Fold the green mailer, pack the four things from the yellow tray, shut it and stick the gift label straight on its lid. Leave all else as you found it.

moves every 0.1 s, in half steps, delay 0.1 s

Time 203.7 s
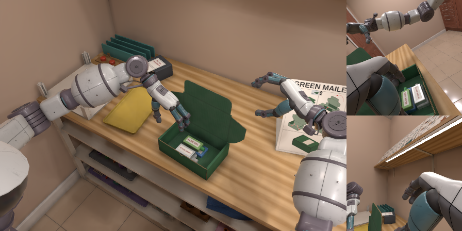C547 R568662422430556545497435576074t521511653i530605655m506605655e560687285 L488706439515597483416522549093t521499653i530385654m506385655e360686425

L419466586471480486500t500502500i500498500m500498500e437498492
L423468583470480488500t500502500i500498500m500498500e449500491
L439464577471482486500t500499500i500500501m500499500e466498493
L467460564471482486500t500499500i500501500m500501500e488500497
L498452550471482486500t500497500i500504500m500503500e506502501
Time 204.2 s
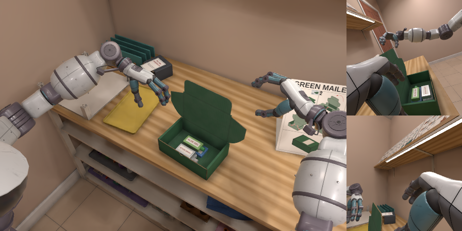C547 R568662422431556545497435576074t521511653i530605655m506605655e560687285 L472695458531587463413542526096t521500653i530384655m506383655e349686423

L527446537473482487500t500494501i500503500m500502500
L543444531474482485500t500499500i500501500
L549440528475480483500t500498500i500503500m500503500
R488506492499506502500 L547440527474480485500t500498499i500505500m500505500
R459516478496518503500 L546440524474480485500t500497500i500505500m500505500
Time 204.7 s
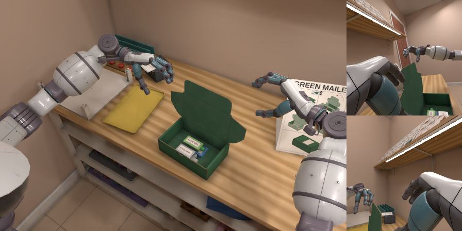C547 R567663422431556546498436577074t521511653i530605655m506605655e560688284 L483680466548572450417556500087t522496653i530389655m506388655e356687424

R448522469496522503500 L546440524476480484500t500496500i500505500m500505500
R465512476499514502500 L547440522476480484500t500495500i500504500m500505500e527506500
L539450521480482486500e520502501
L524478514488490492500i500503500m500501500
L508498506t500490500i500508500m500504500
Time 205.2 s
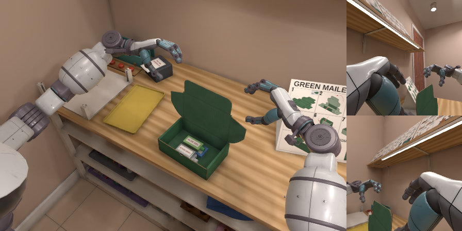C547 R560666418435556552507437577074t521511653i530605655m506605655e559693272 L493667471563556446425563478074t522490653i530396655m506394655e363688424

Lt499500500i500501500m500501500
Lt500501500i500497500
hold
Li500498500
hold
